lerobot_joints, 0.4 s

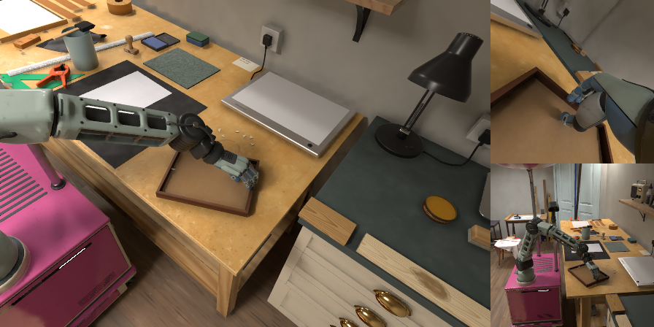R joints -39 25 22 93 -74 33 83, 746 515 927, 25 13 -96, 86 42 28, 26, tips 13 26 102, 17 60 105, 3 70 104, -10 65 103, -23 66 92. Camera 1025 67 1586, -35 57 -75, 79 61 9
{"j1.pos": -38.7, "j2.pos": 25.4, "j3.pos": 22.3, "j4.pos": 93.1, "j5.pos": -73.6, "j6.pos": 33.1, "j7.pos": 83.3, "grip.pos": 32, "thumb_x.pos": 13.4, "thumb_y.pos": 26.3, "thumb_z.pos": 102.3, "index_x.pos": 17.0, "index_y.pos": 60.4, "index_z.pos": 104.6, "middle_x.pos": 3.5, "middle_y.pos": 69.7, "middle_z.pos": 103.9, "ring_x.pos": -10.3, "ring_y.pos": 64.8, "ring_z.pos": 102.6, "little_x.pos": -23.0, "little_y.pos": 66.1, "little_z.pos": 91.9}

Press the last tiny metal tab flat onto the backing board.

{"j1.pos": -39.6, "j2.pos": 25.0, "j3.pos": 21.1, "j4.pos": 94.6, "j5.pos": -76.5, "j6.pos": 32.4, "j7.pos": 86.7, "grip.pos": 35, "thumb_x.pos": 13.0, "thumb_y.pos": 16.6, "thumb_z.pos": 104.6, "index_x.pos": 17.2, "index_y.pos": 61.6, "index_z.pos": 105.3, "middle_x.pos": 3.4, "middle_y.pos": 59.6, "middle_z.pos": 105.4, "ring_x.pos": -10.3, "ring_y.pos": 61.9, "ring_z.pos": 102.5, "little_x.pos": -23.0, "little_y.pos": 64.8, "little_z.pos": 91.9}
